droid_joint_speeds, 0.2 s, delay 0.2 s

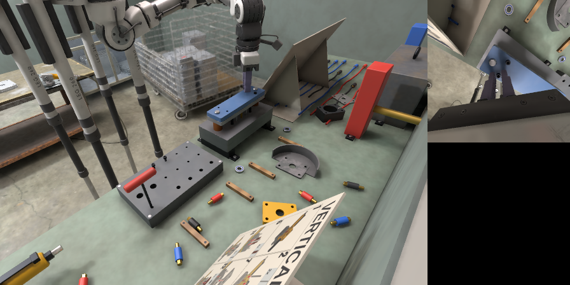R joints -67 105 90 111 76 84 -76, 695 82 995, 1 0 -100, 54 -84 1, 14. Torso joints 668. Base. Camera 966 -596 1343, -41 67 -62, 87 48 -5

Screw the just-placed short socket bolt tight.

[0.02, 0.15, 0.10, 0.01, -0.08, -0.12, -1.28, 1.00, 0.000, 0.000, 0.000, 0.00]
